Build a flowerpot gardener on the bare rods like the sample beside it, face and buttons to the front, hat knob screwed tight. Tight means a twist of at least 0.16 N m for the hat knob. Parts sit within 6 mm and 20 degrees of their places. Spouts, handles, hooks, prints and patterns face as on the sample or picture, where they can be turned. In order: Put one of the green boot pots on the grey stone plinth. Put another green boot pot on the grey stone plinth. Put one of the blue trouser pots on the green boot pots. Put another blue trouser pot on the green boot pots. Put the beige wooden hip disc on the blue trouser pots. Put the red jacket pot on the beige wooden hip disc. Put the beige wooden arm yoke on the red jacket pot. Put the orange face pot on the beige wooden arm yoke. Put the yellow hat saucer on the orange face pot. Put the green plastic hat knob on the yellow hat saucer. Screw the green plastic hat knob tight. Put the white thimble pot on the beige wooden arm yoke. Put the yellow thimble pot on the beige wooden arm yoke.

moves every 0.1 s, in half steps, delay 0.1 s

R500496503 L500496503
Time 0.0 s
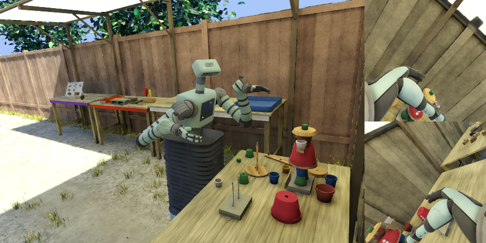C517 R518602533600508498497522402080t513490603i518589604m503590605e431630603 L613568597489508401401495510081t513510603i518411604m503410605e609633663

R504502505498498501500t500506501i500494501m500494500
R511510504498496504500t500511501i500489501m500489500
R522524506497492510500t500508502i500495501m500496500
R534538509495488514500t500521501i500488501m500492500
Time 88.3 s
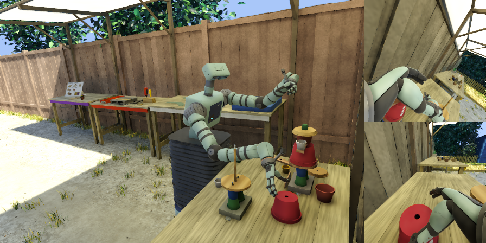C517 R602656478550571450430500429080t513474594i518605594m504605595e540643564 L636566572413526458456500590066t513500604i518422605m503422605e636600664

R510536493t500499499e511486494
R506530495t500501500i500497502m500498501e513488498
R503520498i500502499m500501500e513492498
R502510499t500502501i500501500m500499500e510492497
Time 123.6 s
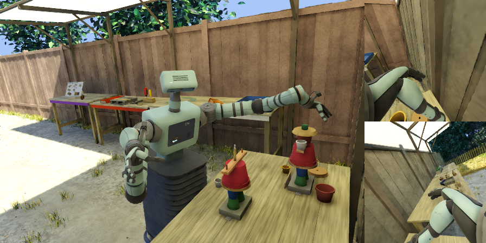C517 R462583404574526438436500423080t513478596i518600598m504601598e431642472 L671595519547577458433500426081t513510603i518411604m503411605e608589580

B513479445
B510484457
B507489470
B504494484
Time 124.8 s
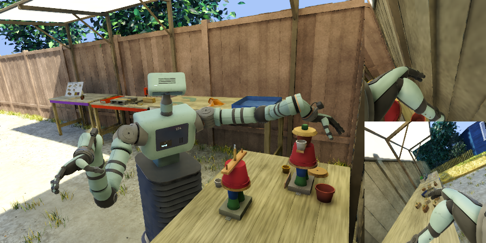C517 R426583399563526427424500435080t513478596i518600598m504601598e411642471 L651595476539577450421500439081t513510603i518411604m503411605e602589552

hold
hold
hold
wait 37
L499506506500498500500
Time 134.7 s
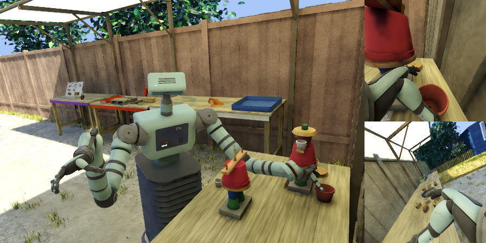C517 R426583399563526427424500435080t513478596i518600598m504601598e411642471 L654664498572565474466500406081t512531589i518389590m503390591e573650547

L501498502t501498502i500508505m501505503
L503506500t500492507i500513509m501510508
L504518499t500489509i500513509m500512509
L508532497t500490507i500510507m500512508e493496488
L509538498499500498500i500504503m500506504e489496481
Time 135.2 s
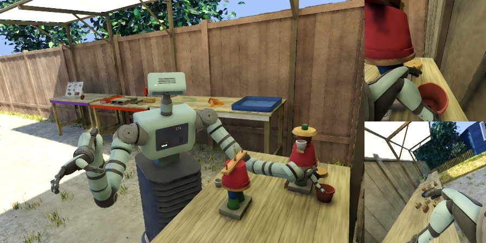C517 R426583399563526427424500435080t513478596i518600598m504601598e411642471 L655668497572565474466500406081t512523597i518402599m504400599e573650546

L506532498t500496502i500503502m500504502e491496484
L503520500t500497502i500501500m500501500e496496488
L501508502t500499500i500507503m500504502e500496493
R500496503 Lt500504498i500501501m500501501
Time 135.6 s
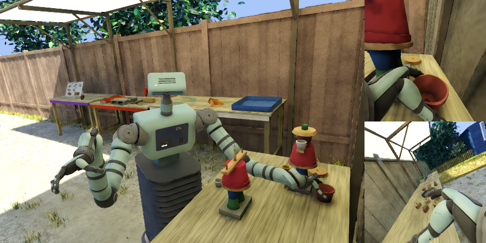C517 R426583399563526427424500435080t513478596i518600598m504601598e411642471 L657674497572564474466500406081t513517600i518406601m504405602e571650544

Lt500499501i500499500
Lt500490503i500504501m500503500
Lt500498501i500499500m500499500
Lt500499500
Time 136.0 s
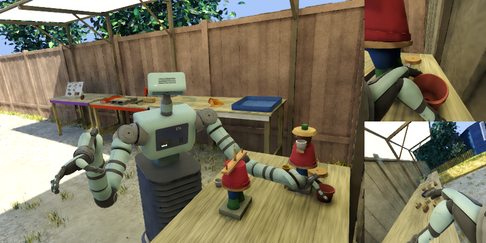C517 R426583399563526427424500435080t513478596i518600598m504601598e411642471 L657674497572564474466500406081t513513602i518409603m504408603e571650544

L498498504t500503499
hold
hold
Li500501500m500502500
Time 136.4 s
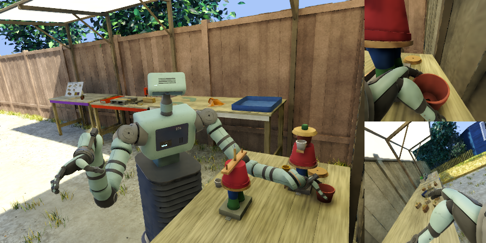C517 R426583399563526427424500435080t513478596i518600598m504601598e411642471 L657675497572564474466500406081t513515601i518407602m504406603e571650544

Lt500496502i500509503m500506502
Li500507503
Lt500496502i500504502m500505501
Lt500496502i500502501m500504501
Li500506500m500505500
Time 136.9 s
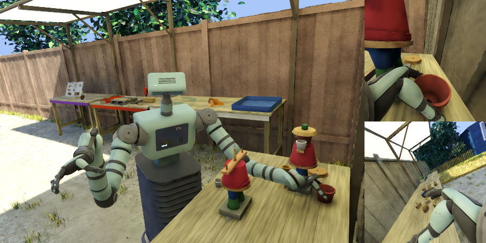C517 R426583399563526427424500435080t513478596i518600598m504601598e411642471 L657674497572564474466500406081t512511603i518413605m504412605e571650544

Lt500501499i500503500m500505500
Li500498500m500505500
Lt500502499m500505500
L500496503t500502499m500505500
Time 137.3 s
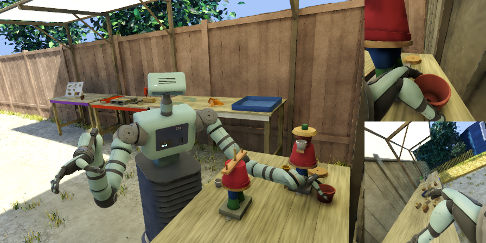C517 R426583399563526427424500435080t513478596i518600598m504601598e411642471 L657675497572564474466500406081t512511602i518414605m504418605e571650544

Lm500505500
Lm500505500
Lt500501500m500505500
Lm500505500
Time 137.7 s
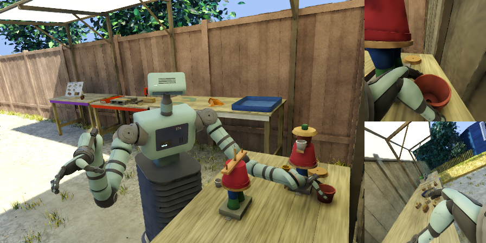C517 R426583399563526427424500435080t513478596i518600598m504601598e411642471 L657674497572564474466500406081t512512602i518413605m504424605e571650544

Lm500505500
Lm500505500
Lt500498501i500502501m499500500
Lt500491503i500507502m500501500
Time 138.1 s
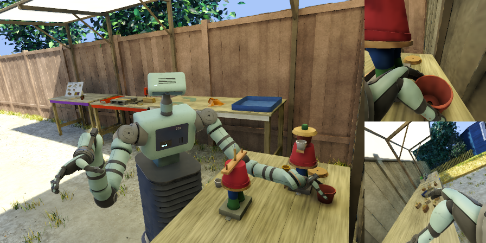C517 R426583399563526427424500435080t513478596i518600598m504601598e411642471 L657674497572564474466500406080t512514602i518413605m504429605e571650544

Lt500484504i500511503m500503500
Lt500483503i500511502m500507499
Lt500487502m500508498
L500490503t500486503i500511500m500512498
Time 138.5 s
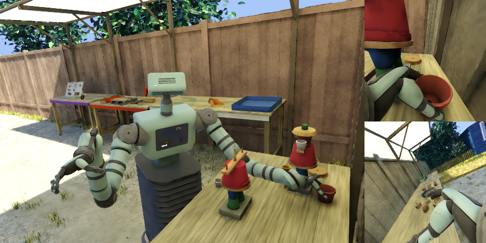C517 R426583399563526427424500435080t513478596i518600598m504601598e411642471 L657674497572564474466500406070t512506604i518420607m503427606e571650544

L498480501
L495466496500504500500t500485503i500506500e491502492
L490456493500512500500i500504500e486508498
L483458487500522500500
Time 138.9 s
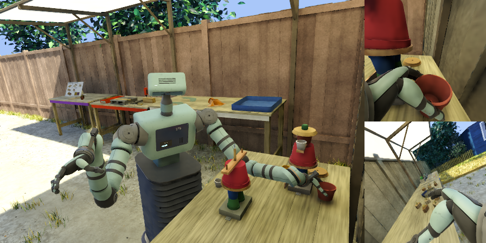C517 R426583399563526427424500435080t513478596i518600598m504601598e411642471 L656668496571564471462500408069t513506604i517423606m503427606e569652544

L477464482500530500500
L473470477500534500500
L472468476500536500500
L472468476500536500500t499487502i500505501m501513498
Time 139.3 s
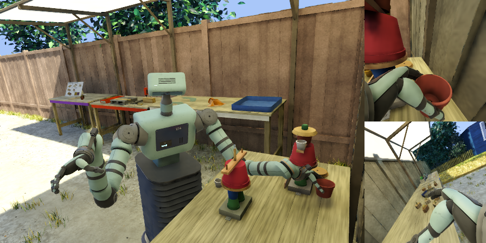C517 R426583399563526427424500435080t513478596i518600598m504601598e411642471 L651662491563565457443500418069t513506604i517423606m503427606e568655548

L472468476500536500500
L474468475500536500500
L473470473501538502500e515502521
L474468475501538502500e518498521
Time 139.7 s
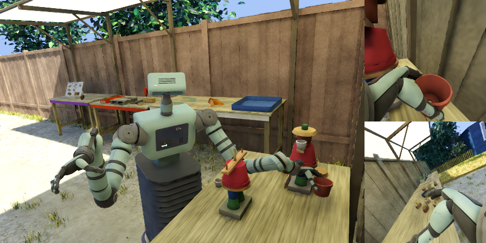C517 R426583399563526427424500435080t513478596i518600598m504601598e411642471 L643655483546565440420501440068t512506604i517423606m504427606e569658554

L475468476500536500500e516496515
L474468475498536501500e517494513
L473468473498538501500
L473468473500538500500
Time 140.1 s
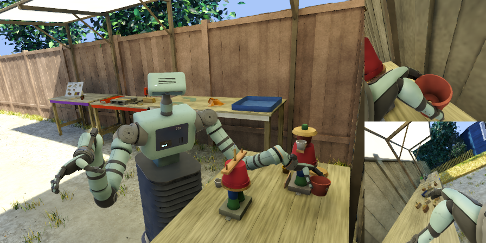C517 R426583399563526427424500435080t513478596i518600598m504601598e411642471 L637649476527565429407500464068t512506604i517423606m504427606e572657557

L474470475501536502500
L475468473500536500500
L475466473500536500500
L474466475500538500500e528478501
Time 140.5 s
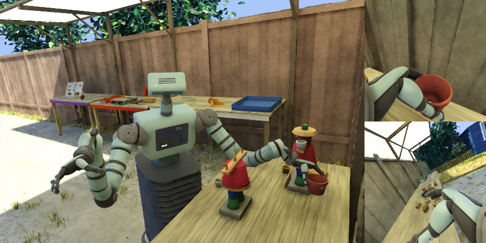C517 R426583399563526427424500435080t513478596i518600598m504601598e411642471 L631644471510566426401500487068t512506604i517423606m504427606e575655558

L474466475500538500500e530476500
L473466477500536500500e527476500
L473462483498536501500
L471456494498538501500t499488502i500506500m500512498
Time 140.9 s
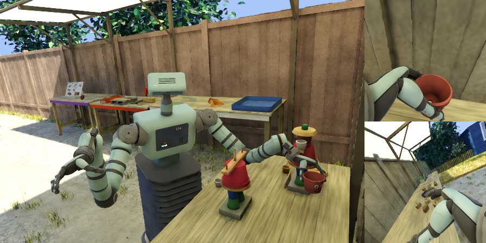C517 R426583399563526427424500435080t513478596i518600598m504601598e411642471 L625637465489566426401501515068t512506604i517423606m504427606e581650558

L471452504498538501500e534470509
L470446513498536501500e535468514
L468440521498536501500
L467436529497536502500
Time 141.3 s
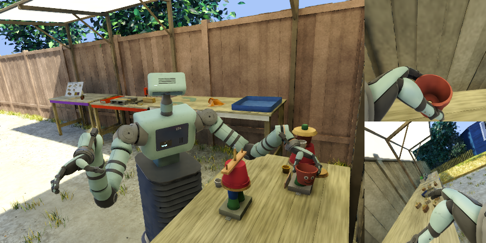C517 R426583399563526427424500435080t513478596i518600598m504601598e411642471 L616625466466566433411500545068t512506604i517424606m504428606e589643561

L467434537497536502500
L470436540497532502500
L475444536498526504500
L481458529498520504500
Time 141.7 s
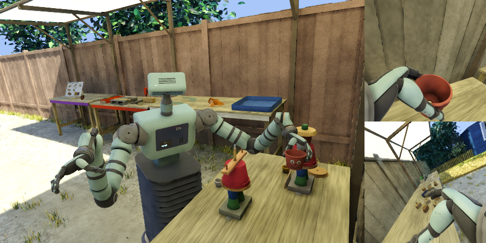C517 R426583399563526427424500435080t513478596i518600598m504601598e411642471 L609612474450564441424500565068t512506604i517424606m504428606e595637565

L488470521498514501500
L492482513498508501500
hold
hold
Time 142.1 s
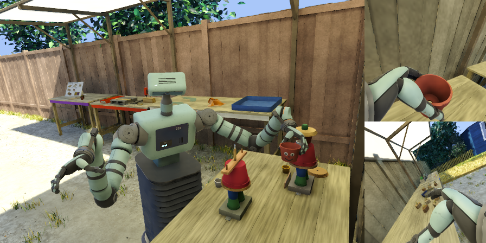C517 R426583399563526427424500435080t513478596i518600598m504601598e411642471 L607608477445562444429500570068t512506604i517424606m504428606e596635566

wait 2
R498494504 L500494503
R498484504e517490500 L498484504e511474514
R496470505e532476503 L498468504e518444534
R496454508499500498500e534460509 L499454506e517422540
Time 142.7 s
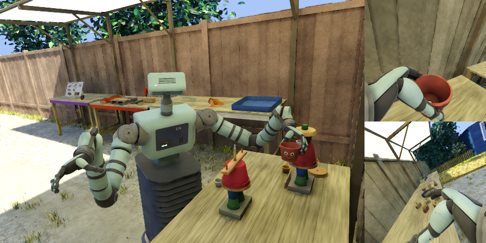C517 R426581399563526427424500435080t513478596i518600598m504601598e414639471 L607606477445562444429500570068t512506604i517424606m504428606e599629571

R498446507e537450510 L498446507e513414535
R498444504e538446507 L498444504499500498500e509416528
R498454501e528452511 L500452503e503430518
R500458500e524454512 L500456500e500436513
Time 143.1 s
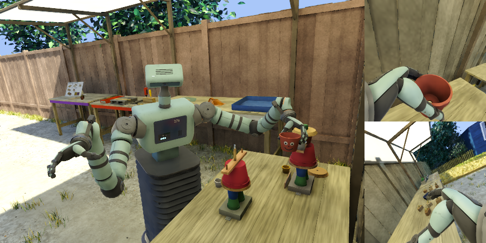C517 R426570400563525427424500435080t513478596i518600598m504601598e420630472 L607596477446562444429501570068t512506604i517424606m504428606e601614577

R500458500e522454513 L499458498e498438511
R498458501e518454514 L498458501e497442510
R498460501e518456514 L498458504e496444508
R498462501e519456516 L497460502e496446505
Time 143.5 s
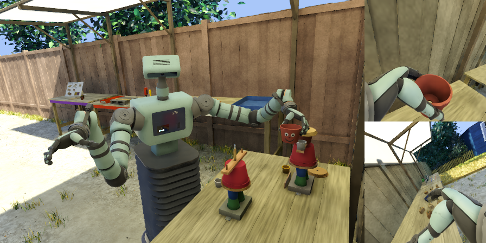C517 R426560400563525427424500435080t513478596i518600598m504601598e426616475 L607586477446562444429501570068t512506604i517424606m504428606e600597581

R500460500e524452515 L500460500501500502500e496442505
R499460498e528450514 L500460500e498438507
R499466498e529454516 L500466500e498442507
R500478500e527464517 L498478501e498454507
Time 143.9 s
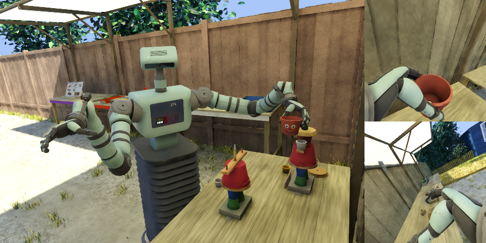C517 R426552399563525427424500435080t513478596i518600598m504601598e432606478 L607577477445562444429500570068t512506604i517424606m504428606e600584583

R500492500501500502500e526480511 L498492501e499472506
Re517494503
hold
hold
